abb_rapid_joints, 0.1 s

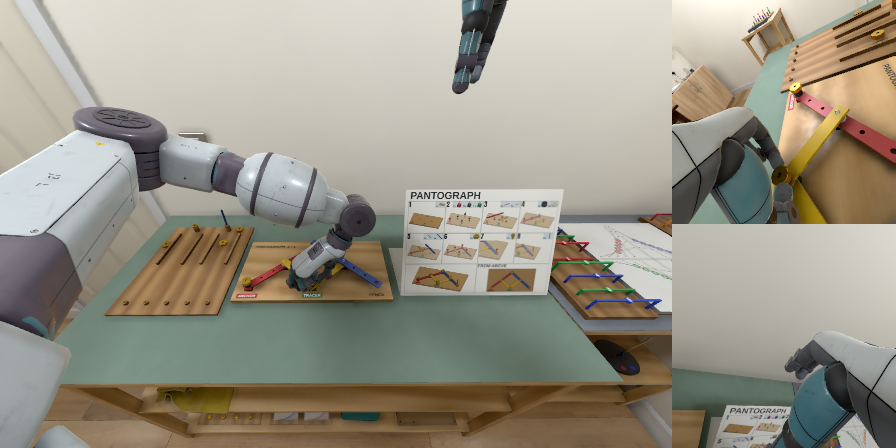R joints 137 29 -73 101 77 -105 74, 689 -14 528, 0 0 -100, 99 -11 0, 119, tips 21 -14 152, 30 130 154, 6 130 155. L joints 121 42 -115 113 102 -101 -152, 542 224 37, 1 -1 -100, 75 -66 1, 10, tips 25 -37 132, 26 -78 134, 9 -55 79. Torso joints 453. Base. Camera 210 30 571, 72 27 -63, 35 -94 0
T_ROB_R: MoveAbsJ [137.3,29.2,-73.3,101.4,77.0,-105.0,73.7], vmax, fine, tool0;
T_ROB_R: g_MoveTo 119.0;
T_ROB_R: Set_thumb [21.3,-13.6,151.9];
T_ROB_R: Set_index [29.9,129.6,153.6];
T_ROB_R: Set_middle [5.8,130.3,154.5];
T_ROB_L: MoveAbsJ [120.6,42.2,-114.6,112.9,101.8,-101.2,-152.2], vmax, fine, tool0;
T_ROB_L: g_MoveTo 9.8;
T_ROB_L: Set_thumb [24.9,-36.7,132.3];
T_ROB_L: Set_index [26.4,-78.2,134.1];
T_ROB_L: Set_middle [8.6,-55.5,78.8];
Set_torso [453.1];
Set_base [0.0,0.0,0.0];

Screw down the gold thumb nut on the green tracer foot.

T_ROB_R: MoveAbsJ [137.4,29.1,-73.3,101.3,77.1,-105.0,73.7], vmax, fine, tool0;
T_ROB_R: Set_thumb [21.2,-13.5,151.9];
T_ROB_R: Set_index [30.0,129.5,153.6];
T_ROB_R: Set_middle [5.7,130.2,154.5];
T_ROB_L: MoveAbsJ [120.0,43.1,-113.4,110.8,105.9,-99.9,-145.3], vmax, fine, tool0;
T_ROB_L: g_MoveTo 10.9;
T_ROB_L: Set_thumb [24.9,-35.8,132.3];
T_ROB_L: Set_index [26.4,-78.3,134.0];
T_ROB_L: Set_middle [8.6,-54.7,79.5];
Set_base [0.1,-0.1,0.0];
